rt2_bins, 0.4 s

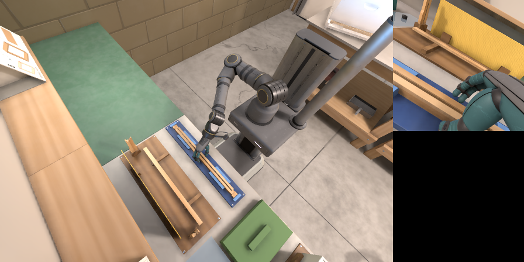R 416 -25 22, 13 32 -94, 99 -4 12, 41, tips 12 12 104, 20 66 105, 5 65 105. Base. Camera 700 190 892, -36 -35 -87, -77 63 6

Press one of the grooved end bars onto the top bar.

0 142 115 170 130 129 98 167 129 131 127 128 126 128 128 127 128 128 128 128
